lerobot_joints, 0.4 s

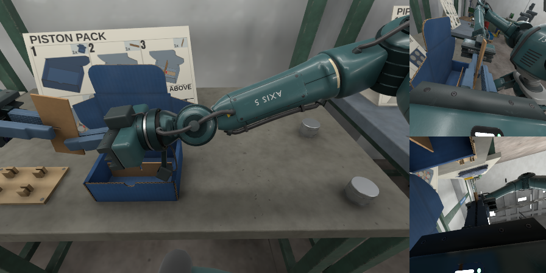R joints 107 19 -110 115 -45 -12 -34, 376 174 981, 11 98 -16, -99 11 0, 2. L joints 67 77 -60 107 164 -71 -78, 380 203 1012, -12 -98 -17, -99 12 1, 16. Torso joints 257. Base. Head -7 40. Camera 113 -11 1194, 76 -10 -65, -13 -99 0
{"right_j1.pos": 107.0, "right_j2.pos": 19.3, "right_j3.pos": -110.4, "right_j4.pos": 114.7, "right_j5.pos": -44.8, "right_j6.pos": -12.4, "right_j7.pos": -33.9, "right_grip.pos": 2, "left_j1.pos": 66.6, "left_j2.pos": 77.3, "left_j3.pos": -60.3, "left_j4.pos": 106.7, "left_j5.pos": 163.9, "left_j6.pos": -70.8, "left_j7.pos": -77.7, "left_grip.pos": 15, "t1.pos": 256.5, "forward.pos": 0.0, "left.pos": 0.0, "turn_left.pos": 0.0, "pan.pos": -7.2, "tilt.pos": 40.3}

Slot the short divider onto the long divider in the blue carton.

{"right_j1.pos": 106.8, "right_j2.pos": 19.5, "right_j3.pos": -109.8, "right_j4.pos": 114.2, "right_j5.pos": -45.4, "right_j6.pos": -11.0, "right_j7.pos": -34.0, "right_grip.pos": 0, "left_j1.pos": 67.6, "left_j2.pos": 78.7, "left_j3.pos": -58.7, "left_j4.pos": 101.3, "left_j5.pos": 163.0, "left_j6.pos": -78.2, "left_j7.pos": -76.7, "left_grip.pos": 15, "t1.pos": 256.5, "forward.pos": -0.1, "left.pos": 0.2, "turn_left.pos": 0.0, "pan.pos": -7.1, "tilt.pos": 40.3}
